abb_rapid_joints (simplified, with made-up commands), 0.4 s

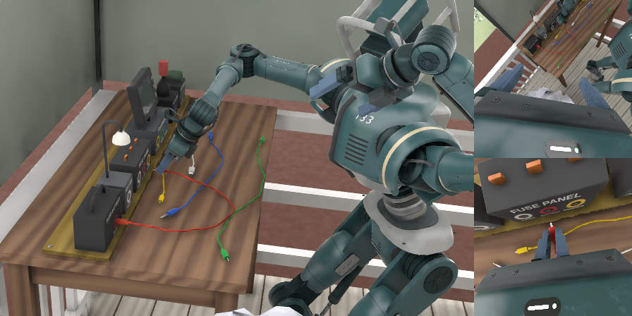R joints 92 52 -102 108 -123 75 86, 534 -266 874, 47 -19 -86, -39 -92 0, 11. L joints 21 115 27 98 -25 88 -58, 307 297 1301, 38 -63 -67, -91 -13 -39, 110. Torso joints 328. Base. Camera 812 1298 1747, -27 -85 -46, -96 26 7
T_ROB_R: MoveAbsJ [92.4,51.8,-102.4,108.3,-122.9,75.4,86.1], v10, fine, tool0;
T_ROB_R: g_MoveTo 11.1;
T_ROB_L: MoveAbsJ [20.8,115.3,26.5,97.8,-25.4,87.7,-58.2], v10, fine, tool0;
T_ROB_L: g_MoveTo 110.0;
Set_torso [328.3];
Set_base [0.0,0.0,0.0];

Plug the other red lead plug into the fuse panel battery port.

T_ROB_R: MoveAbsJ [92.2,51.2,-102.0,105.4,-122.3,74.3,84.1], v40, fine, tool0;
T_ROB_R: g_MoveTo 0.5;
Set_base [0.2,0.0,0.0];
